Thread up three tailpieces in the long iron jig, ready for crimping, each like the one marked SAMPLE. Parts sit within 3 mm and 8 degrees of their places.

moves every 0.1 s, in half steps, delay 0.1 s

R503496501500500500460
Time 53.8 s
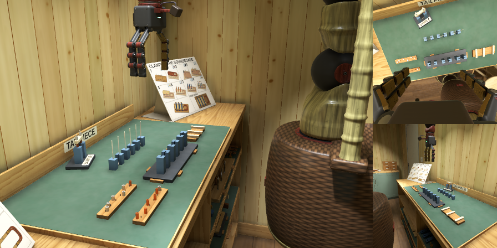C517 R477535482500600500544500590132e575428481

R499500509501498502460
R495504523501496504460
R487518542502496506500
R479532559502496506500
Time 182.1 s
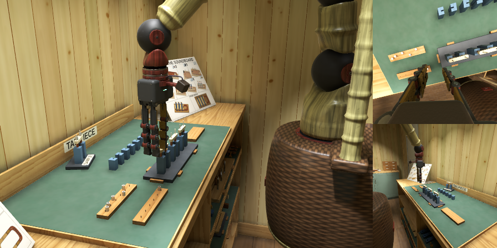C517 R481580451500600501549499587039e559440470

R502578468498506501500
R503562489498506501500
R504542499496506501500
R504520501
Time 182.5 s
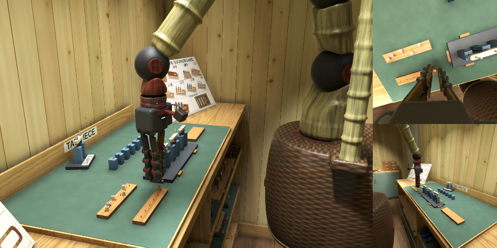C517 R481595444501600501553499585016e550447464

hold
hold
hold
hold
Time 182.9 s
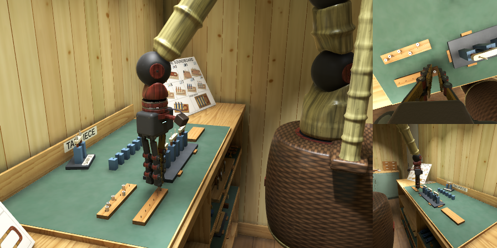C517 R481596444500600500554500584016e549449464

hold
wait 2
R503504501
R503514501
R503520501
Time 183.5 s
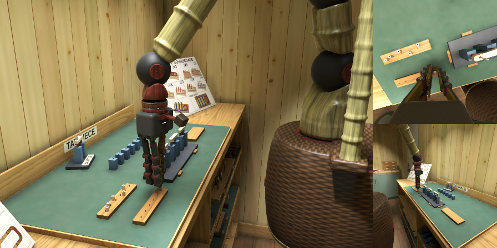C517 R481597444500600500554500584016e549449464

R503516501
R503508501
hold
hold
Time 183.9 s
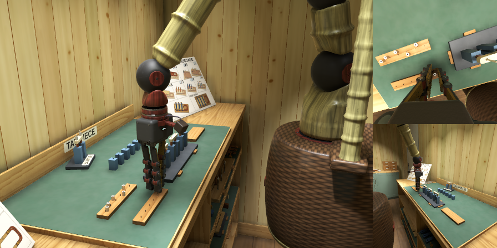C517 R481601444500600500554500584016e546451463

R503496501500500500484
R503498501
hold
R502498499
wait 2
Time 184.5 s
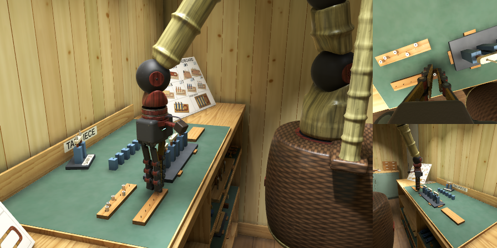C517 R481601444500600500554500584009e546451463

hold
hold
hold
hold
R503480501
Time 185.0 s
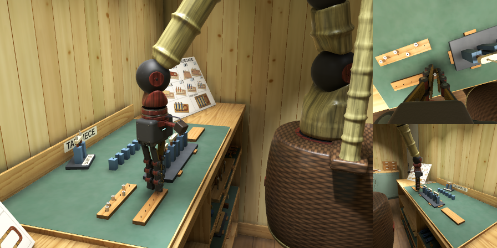C517 R481601444500600500554500584007e546451463

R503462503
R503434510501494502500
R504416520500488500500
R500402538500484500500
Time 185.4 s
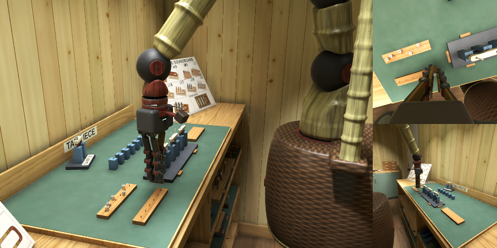C517 R481595445500600500552500585008e550448465

R498406559501484497500
R498418577502484499500
R498432583502484499500
R499456580502484499500
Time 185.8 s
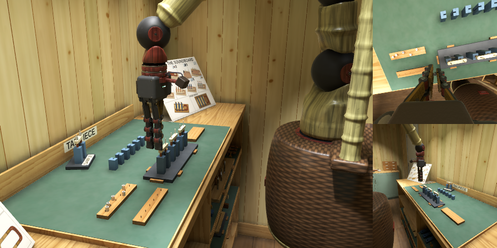C517 R480577455500600500543500590008e560439472

R497478568502484499500
R500504544502484499500
R501516521502486499500
R504514505500490500500
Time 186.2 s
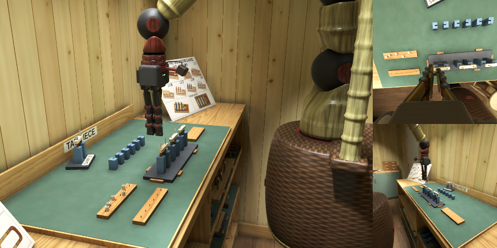C517 R479572469500600500531500595007e562437477

R503504501
hold
hold
hold
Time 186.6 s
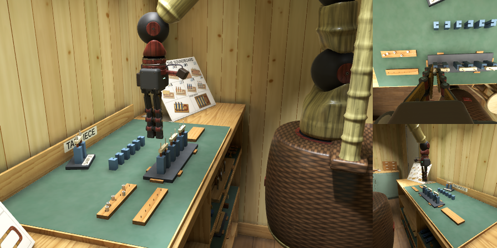C517 R479574469500600500528500596007e561438477

hold
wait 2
R504498501
R508502499
R510504499
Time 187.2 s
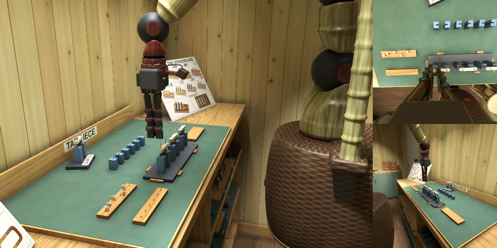C517 R479574469500600500528500596007e561438477

R508506499
R506508500
R504510501
R503510501
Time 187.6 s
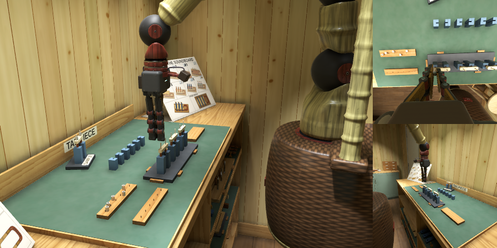C517 R480576469500600500528500596007e561438477

R503508501
R504508501
R504508501
R504510501
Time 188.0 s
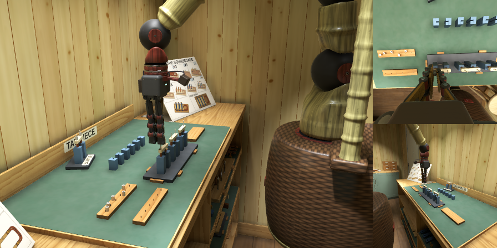C517 R480578469500600500528500596007e559439477

R503510501
R503508501
R503506501
R503504501
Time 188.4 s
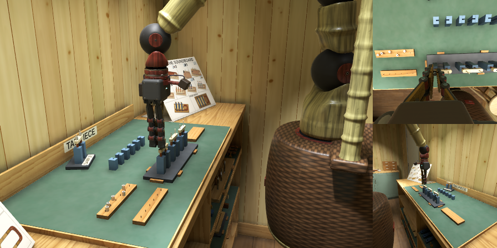C517 R481581469500600500528500596007e558440477

R503500501502500499510
R503498501500500500509
hold
hold
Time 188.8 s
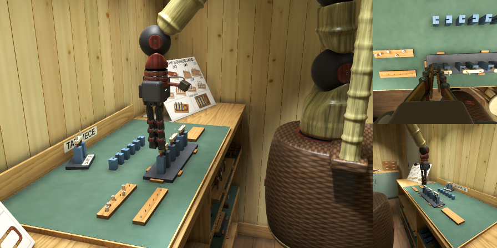C517 R480582469500600500528500596007e557441476

hold
hold
hold
hold
R503482501
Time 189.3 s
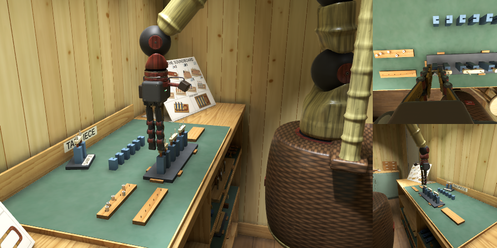C517 R480582469500600500528500596016e557441476

R502466499
R493452492
R483454480
R462478460
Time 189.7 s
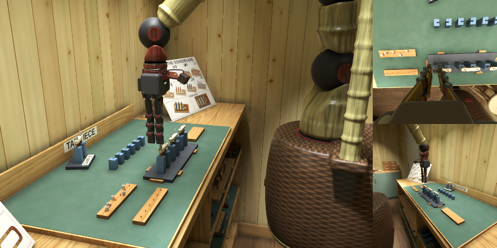C517 R480576468500600500528500596016e560439477

R446508444
R437536436
R435546435
R442552439
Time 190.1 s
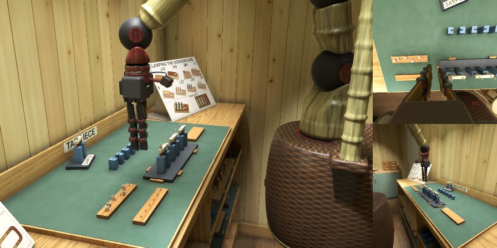C517 R468579457501600500528499596016e552443472

R448556445
R462556460
R475554475
R490544489
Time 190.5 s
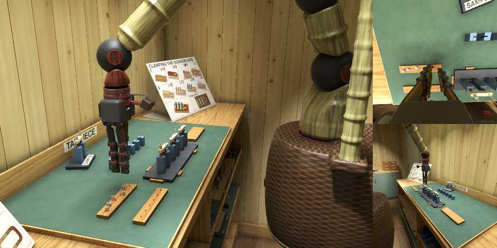C517 R458589447501600501528499596016e539454465

R499530496
R503512501
R504502501501500502500
hold
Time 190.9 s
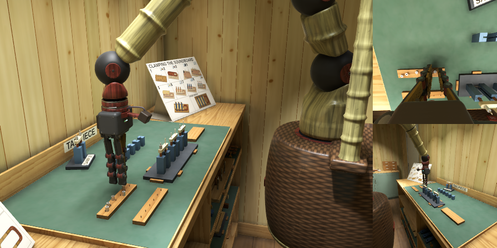C517 R457596446500600500528500596016e535458464

hold
hold
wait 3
R503502501
R503510501
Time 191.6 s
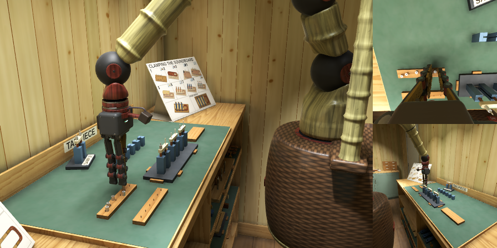C517 R457597446500600500528500596016e535458464

R503516501
R503514501
R503508501
hold
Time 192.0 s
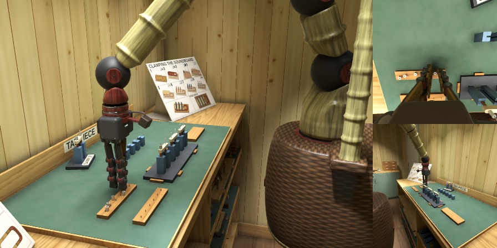C517 R457599446500600501528499596016e533460463

hold
R504494501498502501484
R503496501
R503498501500500500500
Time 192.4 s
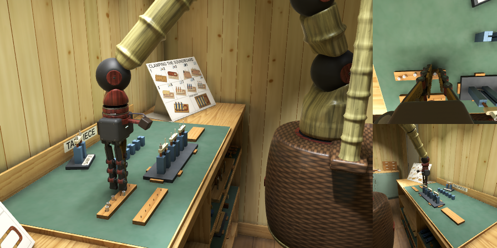C517 R457600446500600500529500596016e533460464

hold
hold
hold
hold
